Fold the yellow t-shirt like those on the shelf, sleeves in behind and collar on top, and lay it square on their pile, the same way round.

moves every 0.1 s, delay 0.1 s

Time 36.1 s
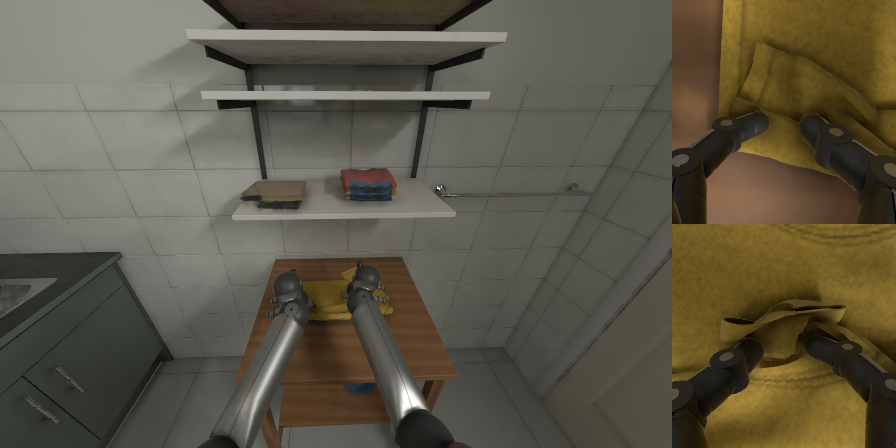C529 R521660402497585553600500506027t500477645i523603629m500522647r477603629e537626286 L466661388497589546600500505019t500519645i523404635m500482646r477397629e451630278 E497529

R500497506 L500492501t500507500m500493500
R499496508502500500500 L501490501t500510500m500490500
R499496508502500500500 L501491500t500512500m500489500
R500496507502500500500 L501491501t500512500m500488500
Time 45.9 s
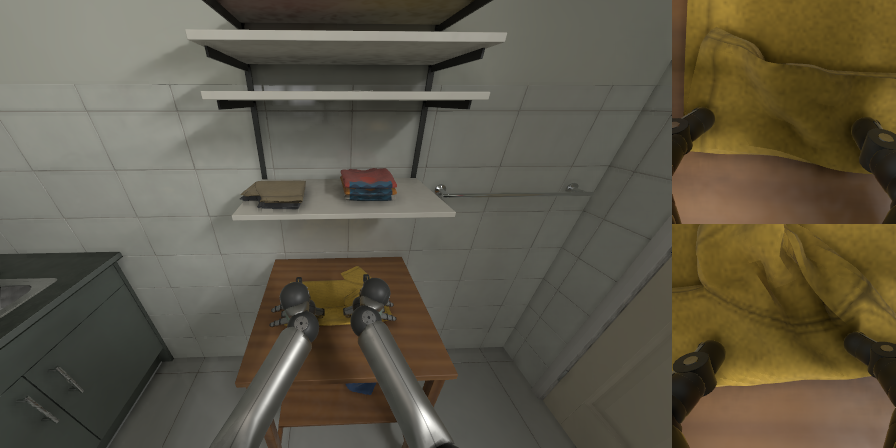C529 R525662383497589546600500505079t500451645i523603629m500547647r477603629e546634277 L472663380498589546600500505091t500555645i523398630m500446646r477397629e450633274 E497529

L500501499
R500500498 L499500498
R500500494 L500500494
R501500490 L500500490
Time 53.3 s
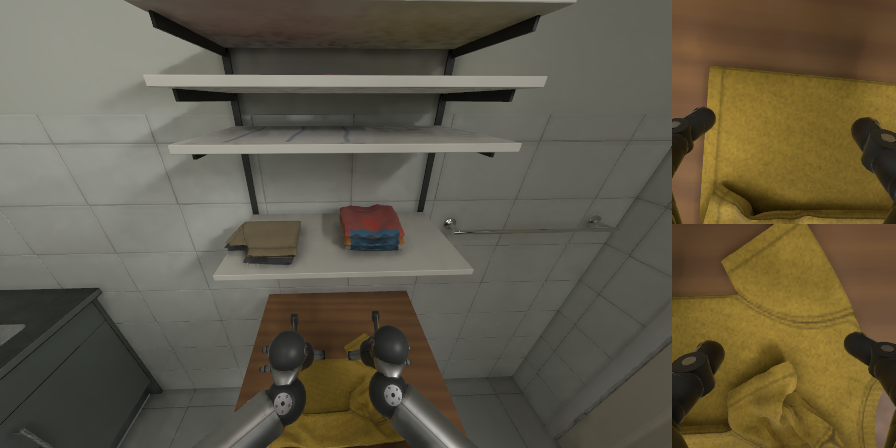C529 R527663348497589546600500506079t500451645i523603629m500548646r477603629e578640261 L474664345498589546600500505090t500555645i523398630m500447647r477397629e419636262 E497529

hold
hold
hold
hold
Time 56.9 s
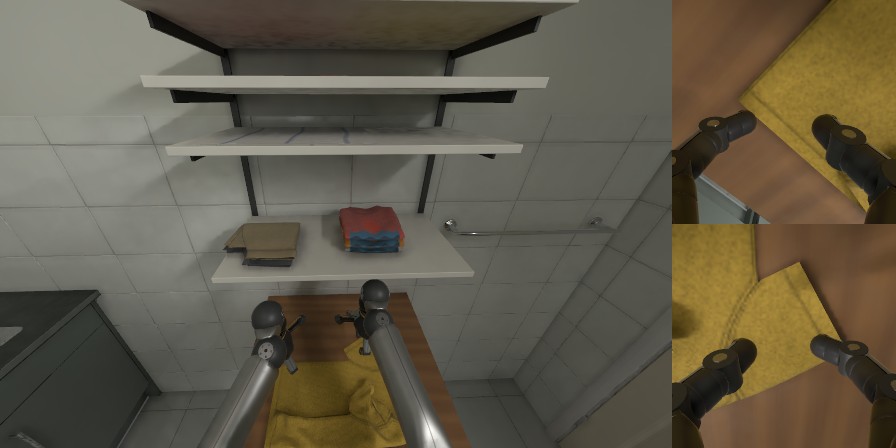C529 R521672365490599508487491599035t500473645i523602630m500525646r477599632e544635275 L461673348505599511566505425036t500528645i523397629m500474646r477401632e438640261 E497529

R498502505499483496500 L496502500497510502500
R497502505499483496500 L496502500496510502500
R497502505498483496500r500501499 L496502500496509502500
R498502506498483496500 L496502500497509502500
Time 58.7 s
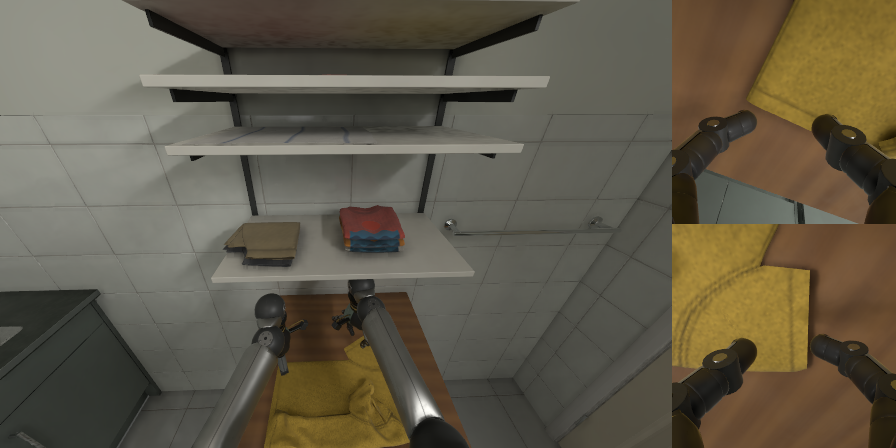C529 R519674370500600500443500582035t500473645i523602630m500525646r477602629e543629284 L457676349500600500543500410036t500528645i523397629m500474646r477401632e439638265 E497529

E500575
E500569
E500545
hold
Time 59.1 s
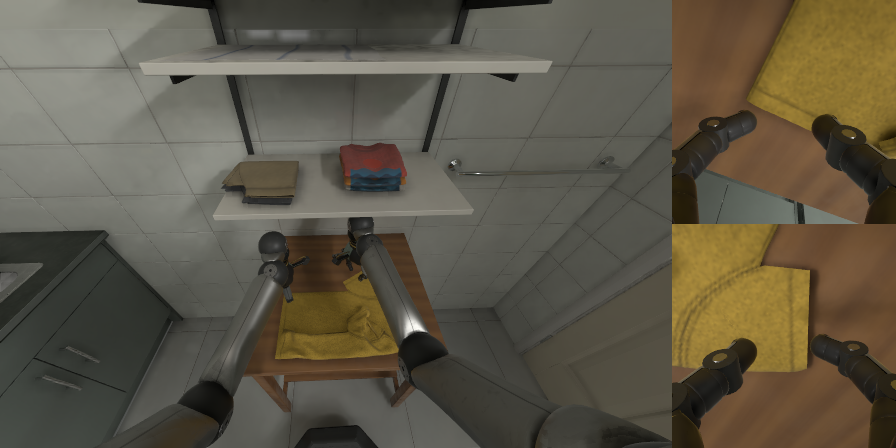C544 R519669372500600500443500582035t500473645i523602630m500525646r477602629e543624286 L457670352500600500544500410036t500528645i523397629m500474646r477401632e439632267 E497544

hold
hold
hold
hold
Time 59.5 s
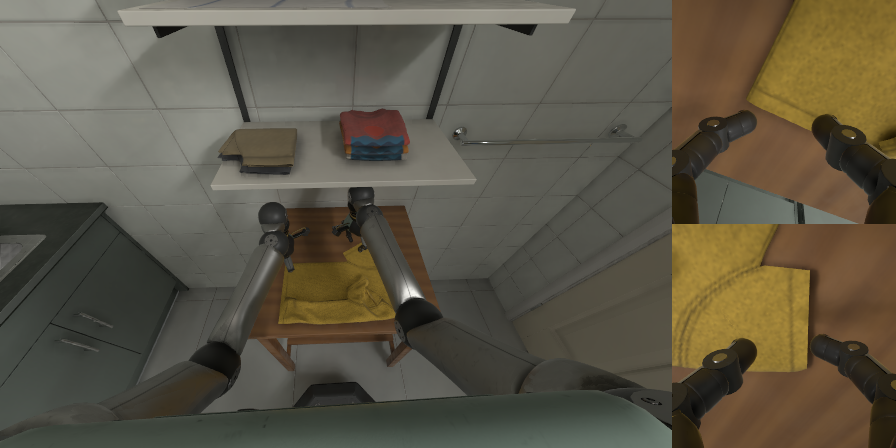C549 R519667373500600500443500582035t500473645i523602630m500525646r477602629e543622287 L457668353500600500544500410036t500528645i523397629m500474646r477401632e439631268 E497549

hold
R502504498500501500500 L501504499
R505508498 L501508499
R506510499500502500500 L501510498
R506509499500502500500 L501509498
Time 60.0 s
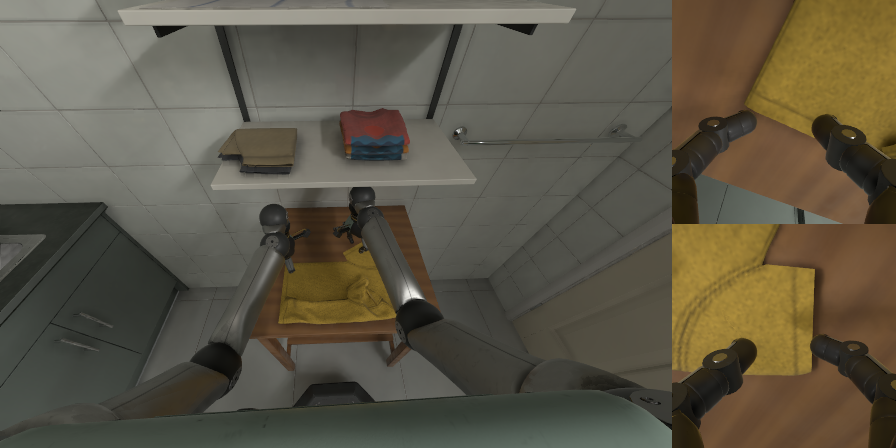C549 R520670373500600500444500583035t500473645i523602630m500525646r477602629e543623286 L458671353500600500544500410036t500528645i523397629m500474646r477401632e439631268 E497549

R506510498501502500500 L501509499
R505509498501502500500 L501509499
R503507499 L501507499
R501505499500501500500 L500504499
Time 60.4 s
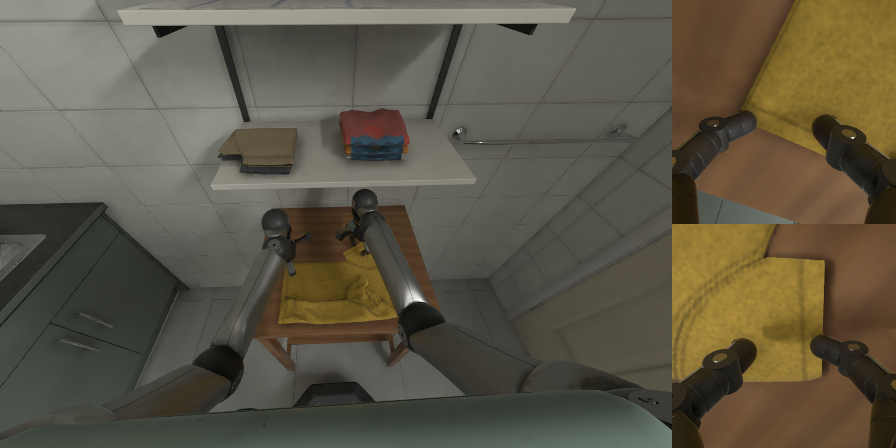C549 R523674373500600500446500584035t500473645i523602630m500525646r477602629e544624285 L458675352500600500544500410036t500528645i523397629m500474646r477401632e440632266 E497549

R501503499 L500503499
R500503499 L500503499
R500503499 L500503499
R500503499 L500503499
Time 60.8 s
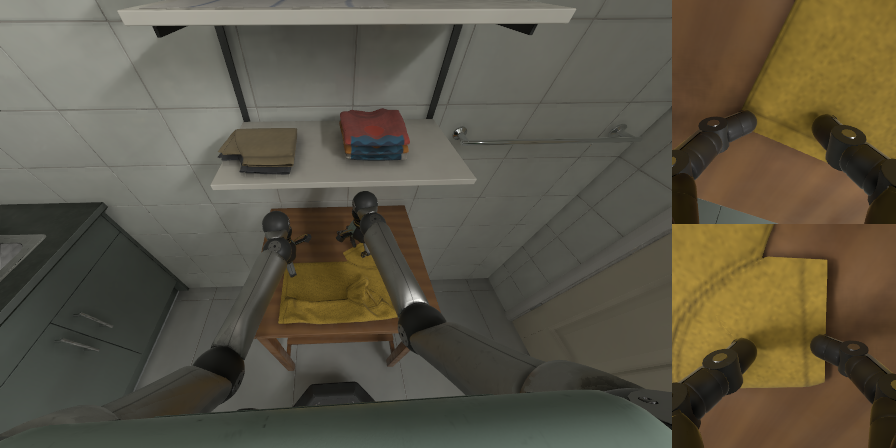C549 R523676373500600500447500585035t500473645i523602630m500525646r477602629e545624285 L458677352500600500544500410036t500528645i523397629m500474646r477401632e441632266 E497549

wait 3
R500500499 L500501499
hold
R500501499
R500501499
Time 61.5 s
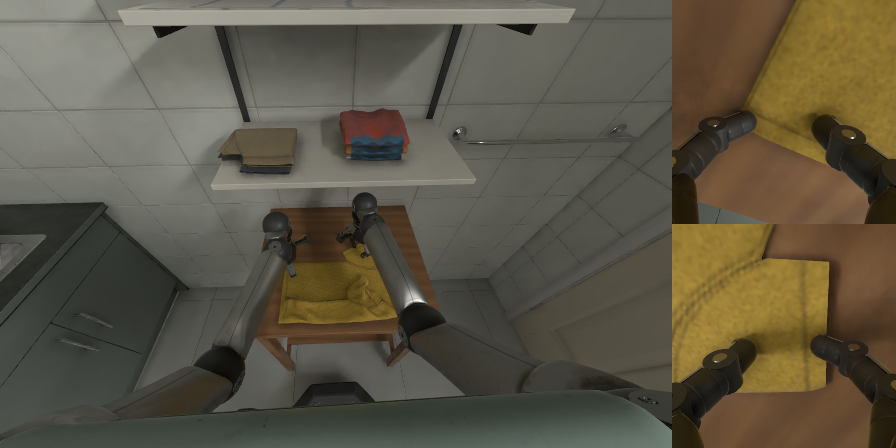C549 R523677373500600500447500585035t500473645i523602630m500525646r477602629e545624285 L458678352500600500543500410036t500528645i523397629m500474646r477401632e441632266 E497549

hold
hold
Rm500501500
R500500499
R500501499 Lm500500501
Rm500501501
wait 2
Lt500500501
Rt500502500m500499500 Lt500498501m500503500r500497497
R501501498t500505500m500495500 L501502498t500495500m500506500
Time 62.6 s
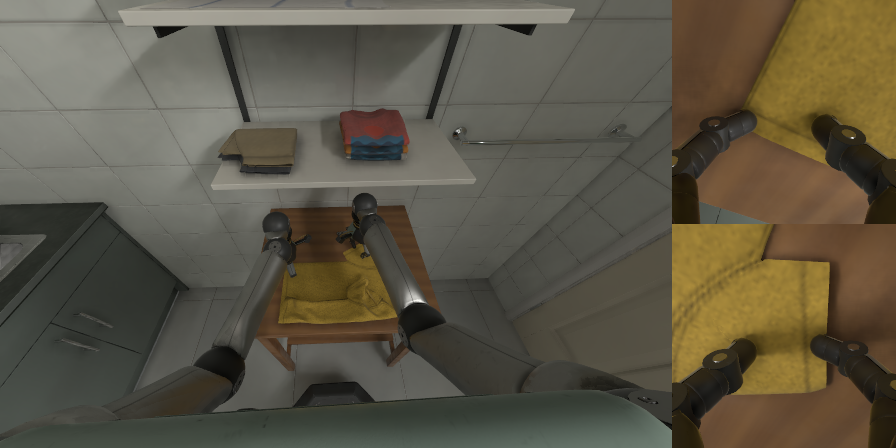C549 R523677373500600501447499585035t500473645i523602630m500525646r477602629e545624285 L458678353500600500544500410036t500528645i523397629m500474647r477401632e441632266 E497549

R502501497 L501502497t500494500
R502501496t500505500 L501502497t500494500m500506500
R502501497t500505500m500496500 L501502497t500495500m500506500
R502501497t500505500m500496500 L501502496t500495500m500506500
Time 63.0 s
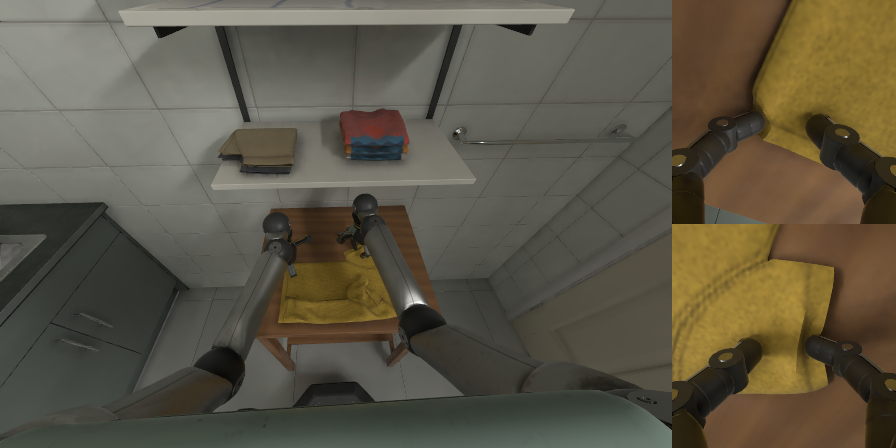C549 R523677372500600501447499585026t500477645i523602630m500521646r477602629e545624285 L458677352500600500543500410025t500523645i523397629m500480647r477401633e441632266 E497549

R502501497t500505500m500496500 L501502496t500495500m500506500
R502501497t500505500m500496500 L501502497t500495500m500506500
R502501497t500505500m500496500 L501502497t500495500m500506500
R502501497t500505500 L501502497t500495500m500506500
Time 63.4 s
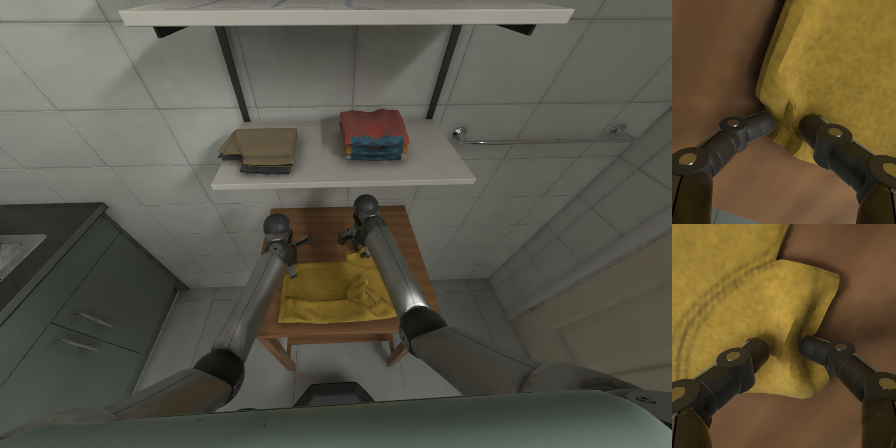C549 R524677372500600500447500585017t500482645i523602630m500517646r477602629e545625284 L459677351500600500543500410014t500518645i523397629m500487647r477401633e441632265 E497549

R502501497t500505500m500496500 L501502496t500495500m500506500
R502501497t500505500 L501502496t500495500m500506500
R501501497t500505500m500497501 Lt500495500m500506500
R501501497t500504500m500497501 L500502498t500495500m500506499
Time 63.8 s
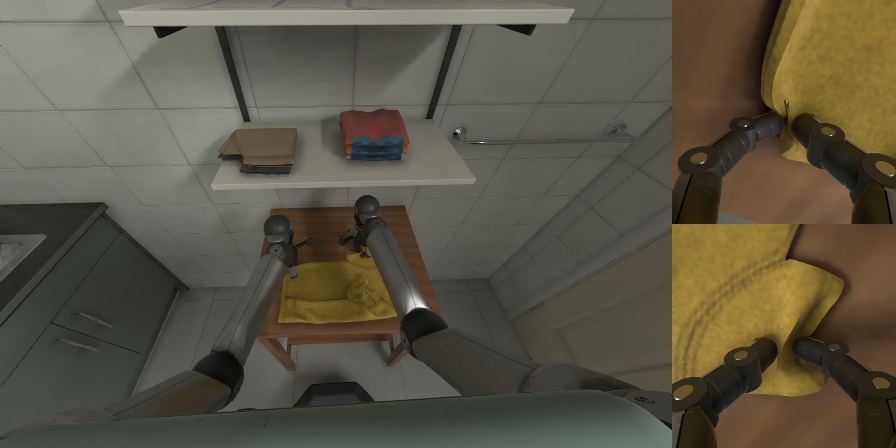C549 R525677371500600500447500585008t500487645i523602630m500513646r477602629e546626283 L459677350500600500543500410003t500514645i523397629m500493647r477401633e441633264 E497549

Rt500504500m500496500 Lt500495500m500507499
R500501499t500505500m500495500 Lt500494497i500501501m500511495
Rm500495500 Lt500482491i500505505m500527484r500499499
Rt500505500m500495500 Lt500472484i500506505m500540470r500502502
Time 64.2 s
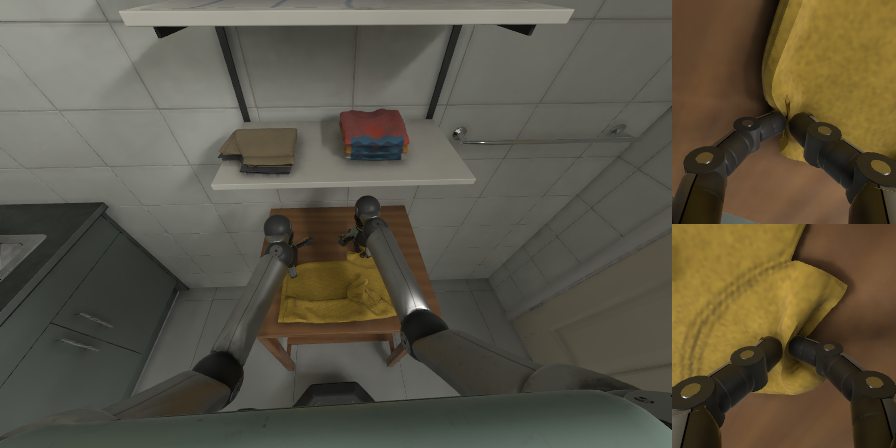C549 R525677370500600501447499585001t500491645i523602630m500510647r477602629e546626283 L459677350500600500543500410001t500513645i523398629m500494648r477401633e441633264 E497549

Rt500501500m500497500 Lt500470482i500506505m500543466r500505504
Rt500512495i500499500m500482492r500498502 Li500506505r500506504
Rt500523487i500497503m500467480r500495504 Li500506505r500506504
Rt500530481i500494505m500457468r500494505 Li500507505r500505503
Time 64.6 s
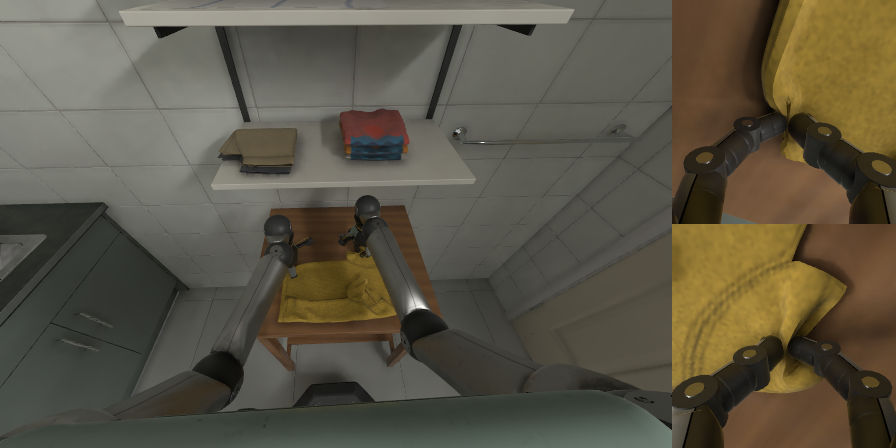C549 R525677371500600501447499585000t500492646i523600632m500509647r477602630e546626283 L459677350500600500543500410000t500512645i523404635m500495647r477408638e441633264 E497549

Rt500530481i500493505r500494505 Lr500507504
R500498498500501500500i500493505r500494505 L500500499501500501500r500507504
R500490497502504501500i500493505r500493505 L500497498503502502500i500504502r500507504
R501483496504506503500i500493504r500493505 L500494498505504502500i500505503r500506503
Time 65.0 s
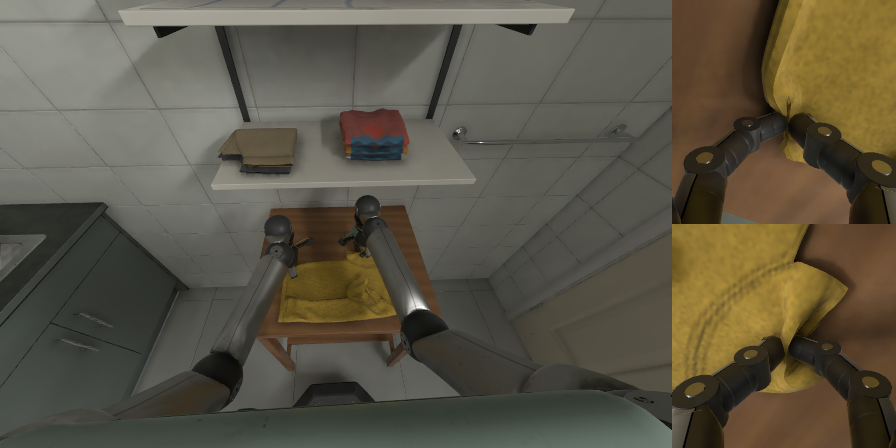C549 R525677370500600501448499585000t500492645i523592637m500509647r477595636e546626282 L460677350499600501543501410000t500512645i523411640m500495647r477415642e440633264 E497549

R501480494505506503500i500493504r500493504 L500492497506505502500i500505503
R500481491505507503500r500493504 L500492496506505502500i500505503r500504502
R500483490505507502500i500494503r500493504 L500493496506505502500r500503501
R501484489505506502500i500494503r500493504 L500494496506504502500i500502501r500503501
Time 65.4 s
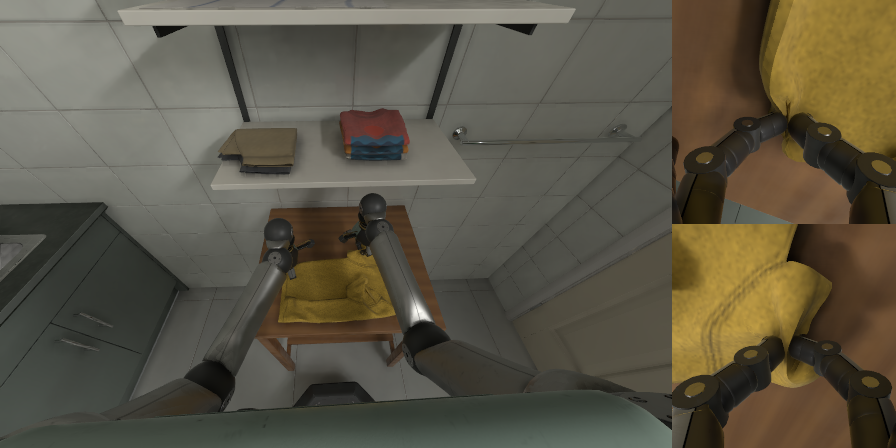C549 R525669367496600508457490590000t500492645i523585642m500509647r477586641e547629277 L459674349496599509536510407000t500512645i523416643m500495647r477420644e437634260 E497549

R501485488505507502500r500493504 L500494496506504502500
R502486486505507502500t500529481i500496502 L500495495505505502500i500501500
R501488484505506502500i500497501 L500495494505505502500
R501489482505506502500 L500495494506504502500i500501500
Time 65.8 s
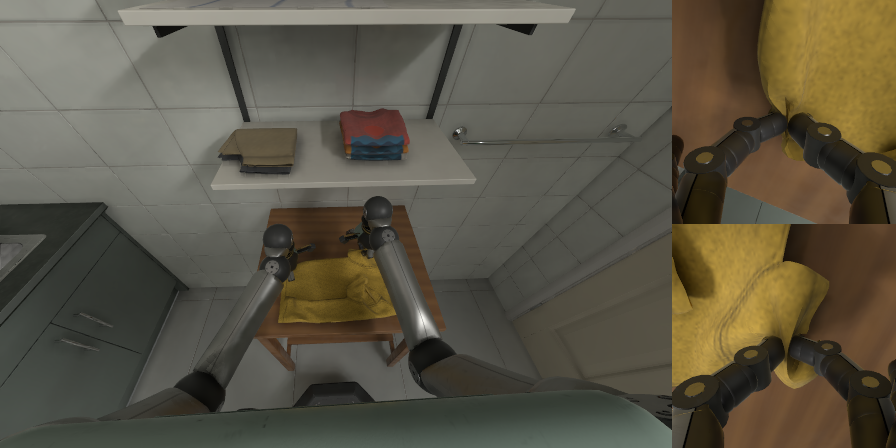C549 R525663362494598517466482592000t500492645i523579645m500509647r477579645e549632270 L460672347495598518529519406000t500512645i523418644m500495647r477423645e433635256 E497549

R501490481505507502500 L500496494506504502500i500503501
R502491480505507502500 L501497493506505502500
R502493480506507501500 L500497493506505501500i500503501
R502494480506507501500 L500497493506504501500
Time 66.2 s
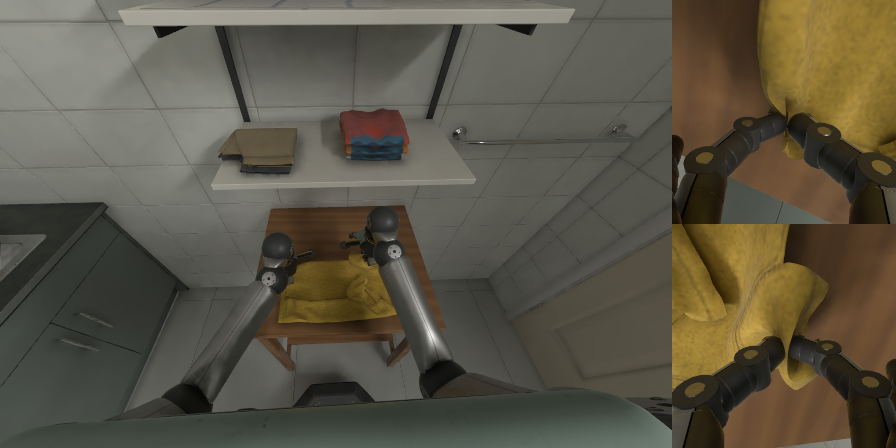C549 R525658355493596526476474593000t500492645i523577645m500509647r477579645e554636262 L460671345493596527522528407000t500512645i523421645m500495647r477423645e428636251 E497549

R501495479505507501500 L500497493506504501500
R501497478505506501500 L500499493506505501500
R501499478505506501500 L500500493506505501500
R501500479505507501500 L501500493506504501500
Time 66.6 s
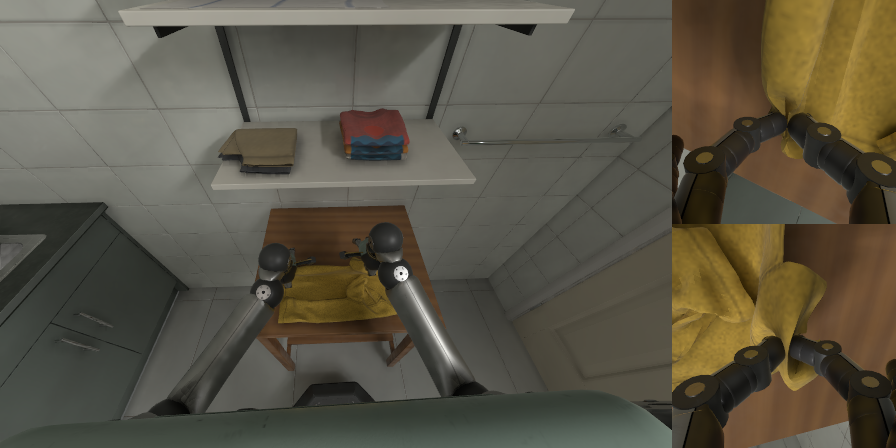C549 R526657346495594534485465593000t500493645i523577645m500509647r477579645e563638253 L460670343494593536515536408000t500512645i523423645m500495647r477423645e424636246 E497549

R502502479506507500500 L500500493506504501500
R502503479506507500500 L500500494506505501500
R501505480505507501500 L500501494506505501500
R500506481505506501500 L500502494506504501500
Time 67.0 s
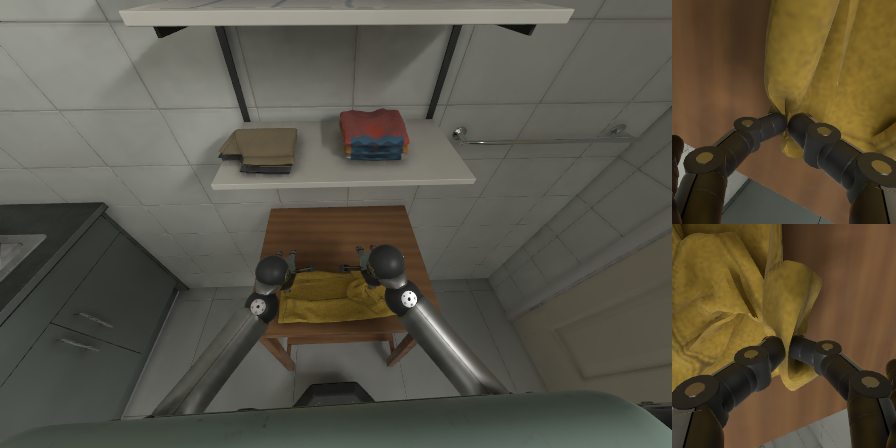C549 R526657338498590543495457590000t500493645i523577645m500509647r477579645e579636248 L460670341496589545509545411000t500512645i523423645m500495647r477423645e419636240 E497549

R500507482506506500500 L499503494506504501500
R501508483506507499500 L500503494506505500500
R501509485506507500500 L500503495506505500500
R500510486505506500500 L500503495506505500500
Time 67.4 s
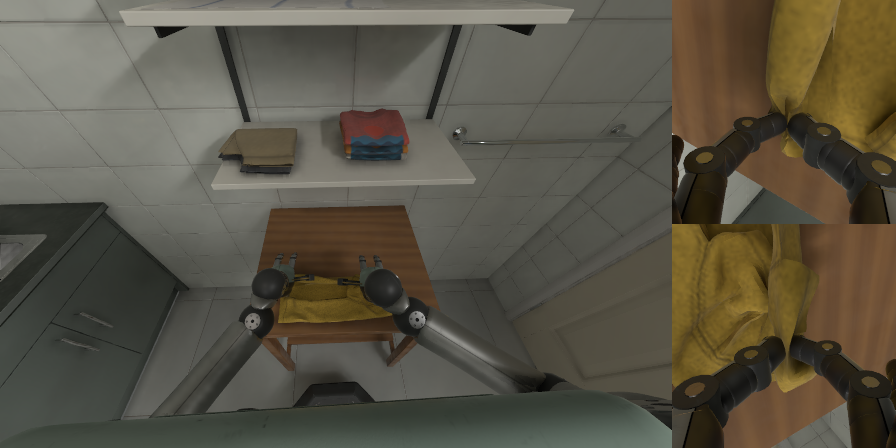C549 R526661331503586550503450586000t500493645i523577645m500509647r477579645e598628255 L460672338499585552503552415000t500512645i523423645m500495647r477423645e415636234 E497549

R499511487505506500500 L499504496506504500500
R500509490505506500500 L499503496505503500500
R501505495 L499501498503502500500e501500492
Le503501496
